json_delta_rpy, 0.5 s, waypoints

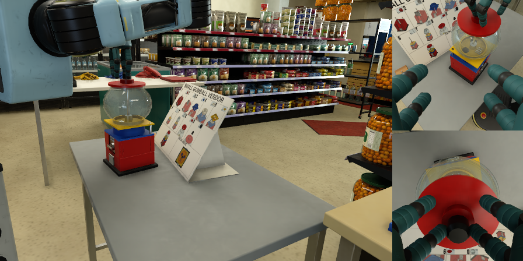R 349 -8 329, 0 0 -100, 48 88 0, 46, tips 19 -31 131, 19 31 131, -19 20 129, -19 -19 129. L 341 214 387, 27 -71 -65, -93 -36 0, 64, tips 19 40 131, 19 -40 131, -19 -40 131, -19 40 131. Base. Camera -263 -770 432, 77 56 -30, 60 -80 3

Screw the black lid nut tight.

{"right": {"position": {"x": 15.6, "y": 10.8, "z": 1.5}, "rotation": {"roll": -0.3, "pitch": 0.2, "yaw": -60.1}, "grip": 0.42, "thumb": {"thumb_x": 0.0, "thumb_y": 0.1, "thumb_z": 0.0}, "index": {"index_x": 0.0, "index_y": -0.2, "index_z": 0.0}, "middle": {"middle_x": 0.0, "middle_y": -15.3, "middle_z": -5.9}, "ring": {"ring_x": 0.0, "ring_y": 14.9, "ring_z": -5.8}}, "left": {"position": {"x": -0.3, "y": -0.1, "z": 0.1}, "rotation": {"roll": 0.1, "pitch": 0.0, "yaw": 0.0}, "thumb": {"thumb_x": 0.0, "thumb_y": -0.1, "thumb_z": 0.0}, "index": {"index_x": 0.0, "index_y": 0.3, "index_z": 0.0}, "middle": {"middle_x": 0.0, "middle_y": -0.5, "middle_z": 0.0}, "ring": {"ring_x": 0.0, "ring_y": 0.3, "ring_z": 0.0}}}
